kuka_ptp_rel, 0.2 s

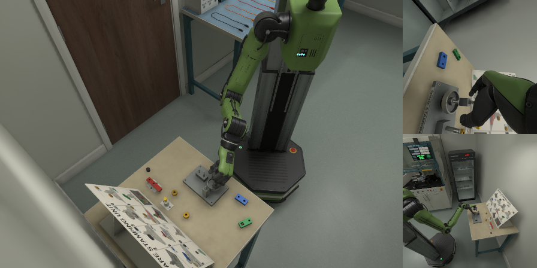R joints 14 20 107 -73 -27, 569 -343 89, 19 -59 -78, 95 30 0, 30, tips 15 15 125, 15 77 125, 6 43 74, -10 40 66. Torso joints 742. Camera 1114 -319 1075, -61 -7 -79, -9 100 -2

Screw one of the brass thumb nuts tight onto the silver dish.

PTP_REL {A1 4.06, A2 2.75, A3 -0.40, A4 -4.60, A5 2.18}
GRIP(22.4)
SET_index({index_x 0.0, index_y 1.3, index_z 0.0})
